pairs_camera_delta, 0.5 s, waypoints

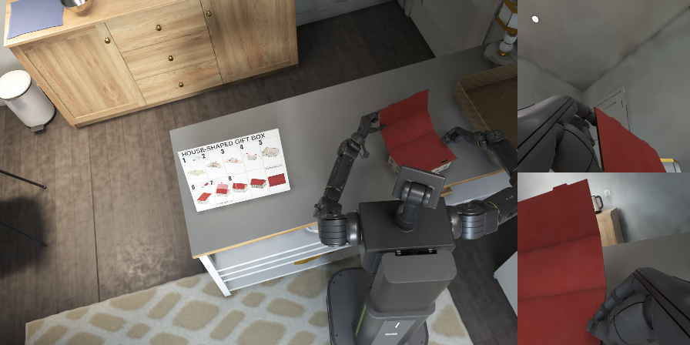R 786 -133 1929, -75 44 49, -16 -84 51, 0, tips 17 32 104, 15 42 103, 5 37 56, -8 34 51, -18 33 46. L 515 -225 1888, 91 -40 12, 27 78 56, 43, tips 12 -1 104, 13 -76 106, 5 -37 63, -8 -34 56, -18 -33 50. Base. Camera 2518, -12 -50 -86

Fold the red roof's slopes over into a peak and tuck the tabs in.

R: position x=+0 y=+3 z=+5 rotation rx=-0.2 ry=+0.2 rz=-0.2 thumb thumb_x=-4 thumb_y=-1 thumb_z=+0 index index_x=-1 index_y=+6 index_z=+2 middle middle_x=+0 middle_y=+0 middle_z=+3 ring ring_x=-1 ring_y=+1 ring_z=+2 little little_x=+1 little_y=+0 little_z=+2 | L: position x=+5 y=+7 z=-10 rotation rx=+7.6 ry=-3.0 rz=+0.8 grip=-4 thumb thumb_x=-4 thumb_y=-4 thumb_z=+0 index index_x=+1 index_y=+1 index_z=+0 middle middle_x=+0 middle_y=+0 middle_z=-1 ring ring_x=+0 ring_y=+1 ring_z=+0 little little_x=-1 little_y=+0 little_z=+1 | base forward=+0 left=+0 turn_left=+0.0
